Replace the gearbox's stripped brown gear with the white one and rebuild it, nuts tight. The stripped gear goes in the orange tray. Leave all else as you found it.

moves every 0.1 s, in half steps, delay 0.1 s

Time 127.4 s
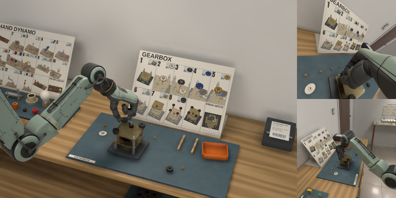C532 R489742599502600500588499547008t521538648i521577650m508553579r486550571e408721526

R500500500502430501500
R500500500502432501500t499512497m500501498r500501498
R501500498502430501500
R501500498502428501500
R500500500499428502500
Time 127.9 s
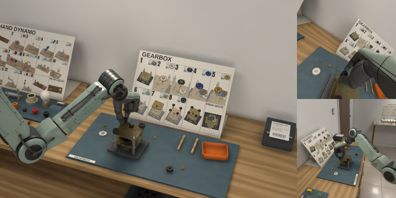C532 R489742599501600501540498592008t520538648i521577650m508554576r486551568e415720523

R500500500499428502500
R503500499501428503500
R503500499501428503500t500510497i502488497r500501500
R500500500500428500500t500504499i501495499
R500500500500432500500t500499500i500501500r500499500
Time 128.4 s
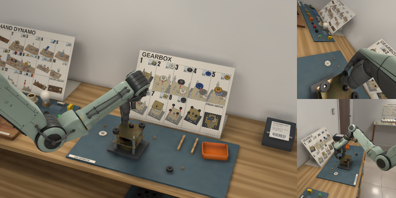C532 R489742599500600502471498596009t520537648i521577650m508554576r486551568e431711528

R500498500499478502500r500499500
R500498500499538502500t500499500
R498498499500568500500i500501500
R497500498501572498500t500498500i500502500
R498500499501572498500
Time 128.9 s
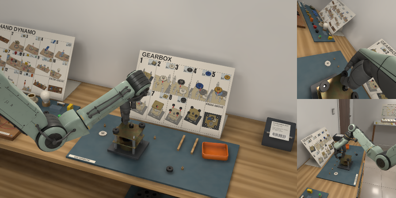C532 R489742598499600501485499599012t520535648i521579650m508554576r486551568e431711528

R499502502500574500500
R499502502498574499500t500498500m500500501r500500501
R498500499499572497500t500498500m500499506r500498506
R498498499499570497500m500498509r500499506
R497500501501570498500t500499500m500497506r500499507
